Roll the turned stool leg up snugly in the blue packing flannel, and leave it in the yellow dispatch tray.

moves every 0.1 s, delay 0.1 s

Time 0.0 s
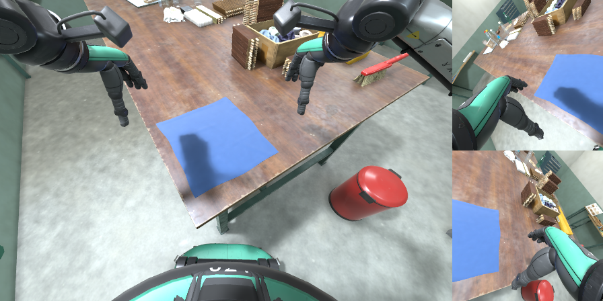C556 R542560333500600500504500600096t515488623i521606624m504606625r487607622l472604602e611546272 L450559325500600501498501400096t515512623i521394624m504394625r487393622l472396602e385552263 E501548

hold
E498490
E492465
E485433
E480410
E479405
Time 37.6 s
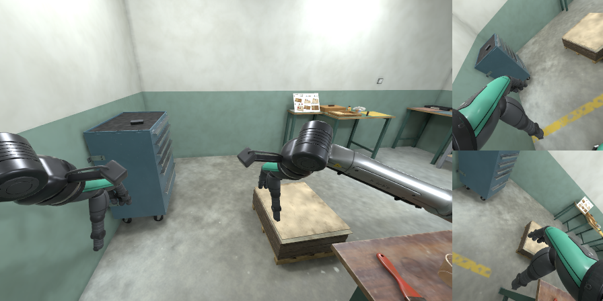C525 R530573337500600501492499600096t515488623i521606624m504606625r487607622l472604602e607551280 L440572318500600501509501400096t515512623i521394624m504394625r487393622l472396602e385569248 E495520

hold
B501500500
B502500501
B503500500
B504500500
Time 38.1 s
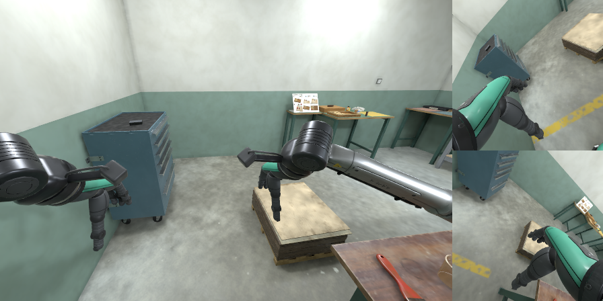C524 R530573337500600501492499600096t515488623i521606624m504606625r487607622l472604602e607551280 L440572318500600501509501400096t515512623i521394624m504394625r487393622l472396602e386570249 E495520

B505500500
B506500500
B507500500
B509500500
B510500500
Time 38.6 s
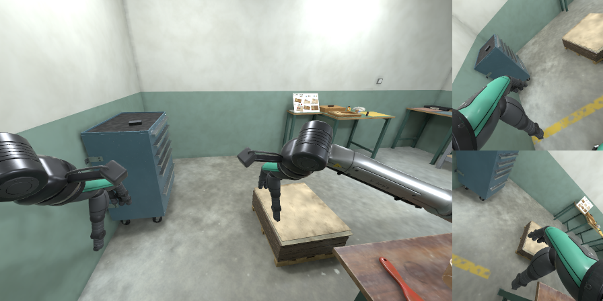C524 R530573337500600501492499600096t515488623i521606624m504606625r487607622l472604602e607551280 L440572318500600501509501400096t515512623i521394624m504394625r487393622l472396602e386570249 E495520

B511500500
B513500500
B514500500
B515499500
B516499500
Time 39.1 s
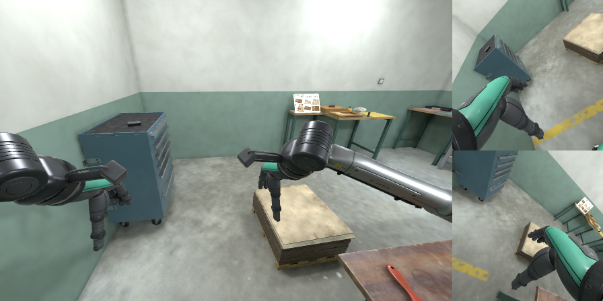C524 R530573337500600501492499600096t515488623i521606624m504606625r487607622l472604602e607551280 L440572318500600501509501400096t515512623i521394624m504394625r487393622l472396602e386570248 E495520

B518500500
B519500500
B520500500
B521500500
B522500500
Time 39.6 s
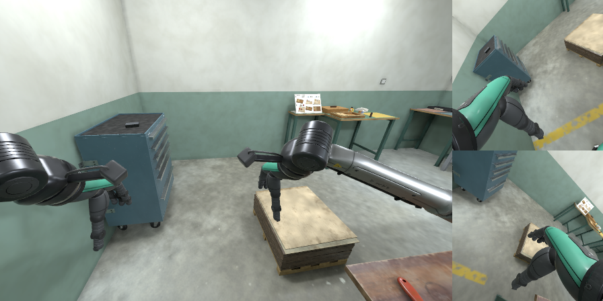C525 R530573337500600501492499600096t515488623i521606624m504606625r487607622l472604602e607551280 L440572318500600501509501400096t515512623i521394624m504394625r487393622l472396602e386569248 E495520

B523499500
B524499500
B525500500
B526500500
B527500500
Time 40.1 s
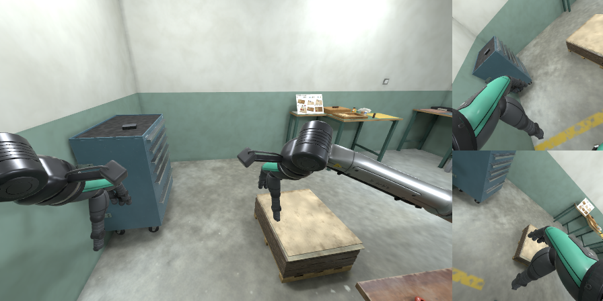C525 R530573337500600501492499600096t515488623i521606624m504606625r487607622l472604602e607551280 L440572318500600501509501400096t515512623i521394624m504394625r487393622l472396602e385570248 E495520

B529500500
B530500500
B530499500
B531499500
B532499500
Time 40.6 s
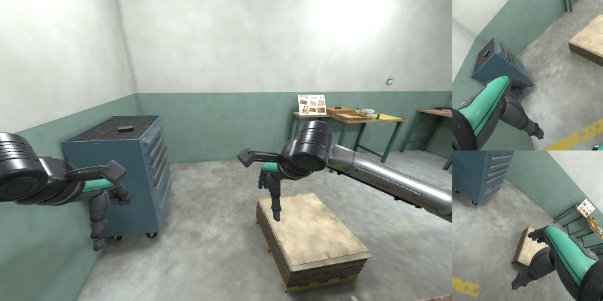C525 R530573337500600501492499600096t515488623i521606624m504606625r487607622l472604602e607551280 L440572318500600501509501400096t515512623i521394624m504394625r487393622l472396602e386569248 E495520

B533500500
B534500500
B535500500
B536499500
B537499500
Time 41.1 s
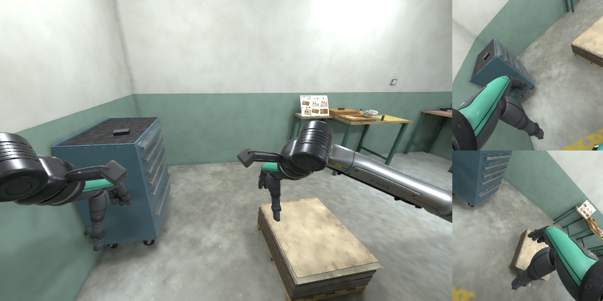C525 R530573337500600501492499600096t515488623i521606624m504606625r487607622l472604602e607551280 L440572318500600501509501400096t515512623i521394624m504394625r487393622l472396602e386570248 E495520

B537499500
B538500500
B539500500
B540500500
B540499500
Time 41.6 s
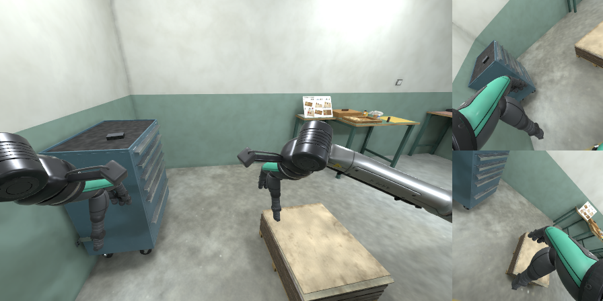C524 R530573337500600501492499600096t515488623i521606624m504606625r487607622l472604602e607551280 L440572318500600501509501400096t515512623i521394624m504394625r487393622l472396602e385570249 E495520

B541499500
B541499500
B542500500
B542500500
B543500500
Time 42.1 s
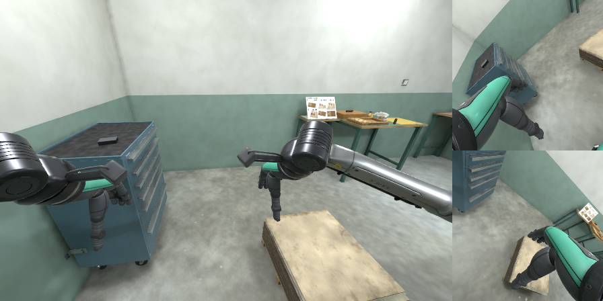C525 R530573337500600501492499600096t515488623i521606624m504606625r487607622l472604602e607551280 L440572318500600501509501400096t515512623i521394624m504394625r487393622l472396602e385570248 E495520

B543499500
B544499500
B544499500
B545500500
B545500500
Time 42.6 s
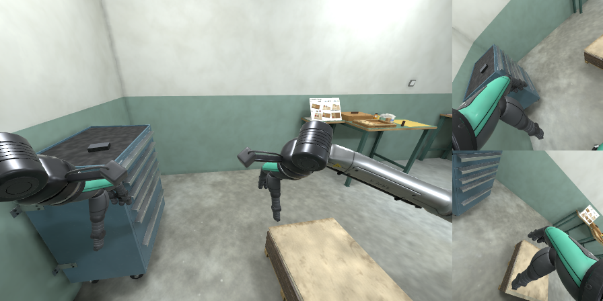C525 R530573337500600501492499600096t515488623i521606624m504606625r487607622l472604602e607551280 L440572318500600501509501400096t515512623i521394624m504394625r487393622l472396602e385570248 E495520

B545499500
B545499500
B546500500
B546500500
B546499500
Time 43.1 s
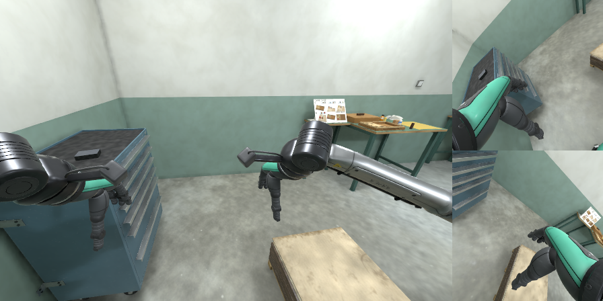C525 R530573337500600501492499600096t515488623i521606624m504606625r487607622l472604602e607551280 L440572318500600501509501400096t515512623i521394624m504394625r487393622l472396602e385570248 E495520

B547499500
B547499500
B546499500
B546500500
B547500500
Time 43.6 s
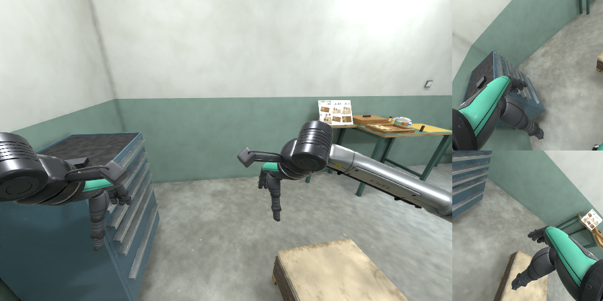C525 R530573337500600501492499600096t515488623i521606624m504606625r487607622l472604602e607551280 L440572318500600501509501400096t515512623i521394624m504394625r487393622l472396602e385569248 E495520

B547499500
B546499500
B546500500
B546499500
B546499500
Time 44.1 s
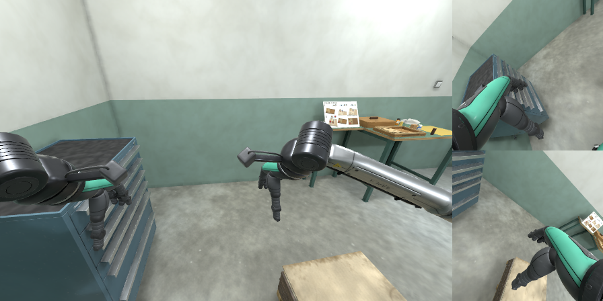C525 R530573337500600501492499600096t515488623i521606624m504606625r487607622l472604602e607551280 L440572318500600501509501400096t515512623i521394624m504394625r487393622l472396602e385569248 E495520

B546500500
B546500500
B545499500
B545499500
B545499500
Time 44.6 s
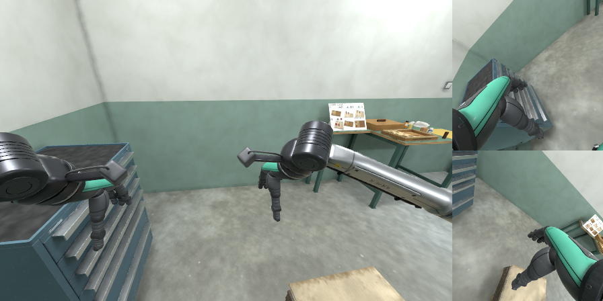C525 R530573337500600501492499600096t515488623i521606624m504606625r487607622l472604602e607551280 L440572318500600501509501400096t515512623i521394624m504394625r487393622l472396602e386569248 E495520

B544499500
B543500500
B543500500
B543499500
B543499500
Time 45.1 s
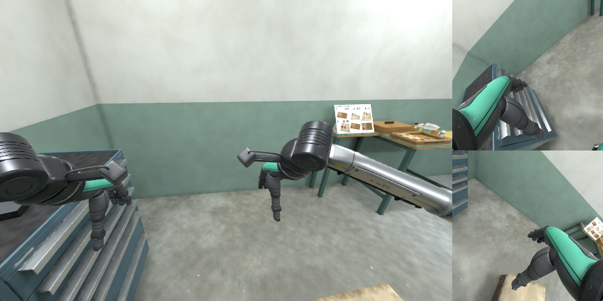C525 R530573337500600501492499600096t515488623i521606624m504606625r487607622l472604602e607551280 L440572318500600501509501400096t515512623i521394624m504394625r487393622l472396602e386569248 E495520

B542500500
B541500500
B541499500
B540499500
B539500500
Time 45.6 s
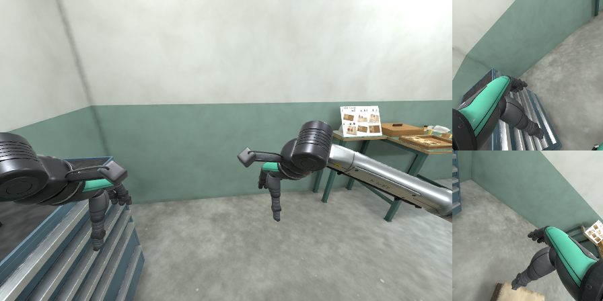C525 R530573337500600501492499600096t515488623i521606624m504606625r487607622l472604602e607551280 L440572318500600501509501400096t515512623i521394624m504394625r487393622l472396602e386569248 E495520

B539500500
B538499500
B537499500
B537500500
B536500500
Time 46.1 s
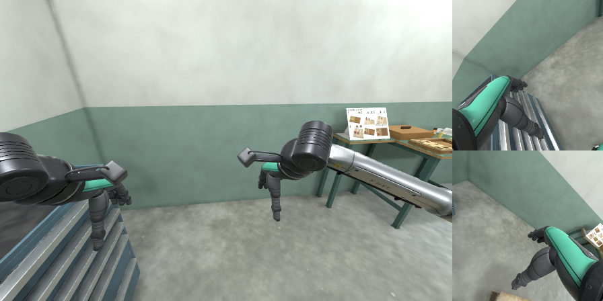C525 R530573337500600501492499600096t515488623i521606624m504606625r487607622l472604602e607551280 L440572318500600501509501400096t515512623i521394624m504394625r487393622l472396602e386569248 E495520

B535499500
B534499500
B533500500
B532500499
B531499500
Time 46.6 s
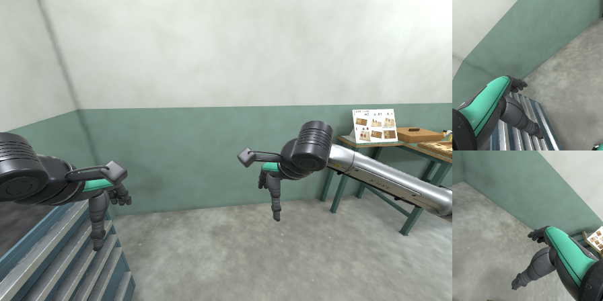C525 R530573337500600501492499600096t515488623i521606624m504606625r487607622l472604602e607551280 L440572318500600501509501400096t515512623i521394624m504394625r487393622l472396602e385569248 E495520

B530499500
B529500500
B529500500
B528500500
B526500500
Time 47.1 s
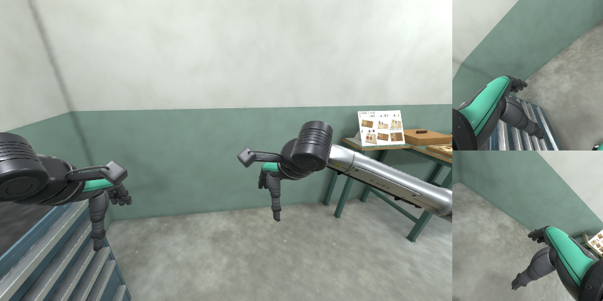C525 R530573337500600501492499600096t515488623i521606624m504606625r487607622l472604602e607551280 L440572318500600501509501400096t515512623i521394624m504394625r487393622l472396602e385569248 E495520

B525500500
B524499500
B523499500
B522500500
B521500500
